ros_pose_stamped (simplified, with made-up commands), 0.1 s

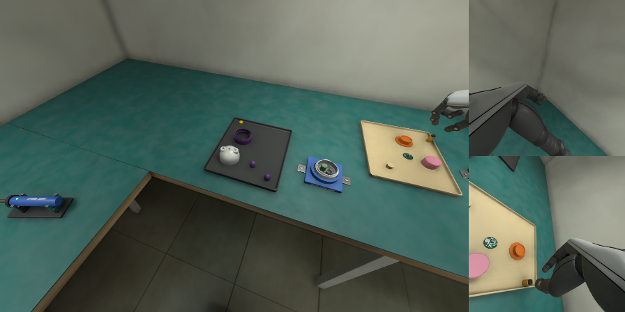R 686 -530 72, 21 -22 -95, 79 61 3, 7, tips 15 31 124, 15 63 125, 6 44 74. L 530 153 432, 69 -45 -56, -57 -82 -4, 96, tips 15 12 123, 21 -106 124, 4 -106 125. Base. Camera 215 8 406, 66 7 -75, 10 -99 0
right_pose: {position: {x: 0.6859, y: -0.5303, z: 0.0720}, orientation: {x: 0.436, y: 0.887, z: -0.054, w: 0.145}}
right_gripper: {position: 0.0074}
right_thumb: {thumb_x: 0.0152, thumb_y: 0.0308, thumb_z: 0.1242}
right_index: {index_x: 0.0152, index_y: 0.0629, index_z: 0.1251}
right_middle: {middle_x: 0.0059, middle_y: 0.0436, middle_z: 0.0739}
left_pose: {position: {x: 0.5303, y: 0.1526, z: 0.4319}, orientation: {x: 0.842, y: -0.271, z: 0.450, w: 0.124}}
left_gripper: {position: 0.0960}
left_thumb: {thumb_x: 0.0151, thumb_y: 0.0119, thumb_z: 0.1231}
left_index: {index_x: 0.0212, index_y: -0.1057, index_z: 0.1242}
left_middle: {middle_x: 0.0041, middle_y: -0.1062, middle_z: 0.1253}
base: {forward: 0.0000, left: 0.0000, turn_left: 0.000}

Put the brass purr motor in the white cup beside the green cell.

right_pose: {position: {x: 0.6898, y: -0.5386, z: 0.0542}, orientation: {x: 0.441, y: 0.884, z: -0.056, w: 0.144}}
right_gripper: {position: 0.0070}
right_thumb: {thumb_x: 0.0153, thumb_y: 0.0301, thumb_z: 0.1242}
right_index: {index_x: 0.0150, index_y: 0.0627, index_z: 0.1250}
right_middle: {middle_x: 0.0057, middle_y: 0.0438, middle_z: 0.0740}
left_pose: {position: {x: 0.5305, y: 0.1526, z: 0.4317}, orientation: {x: 0.842, y: -0.271, z: 0.450, w: 0.124}}
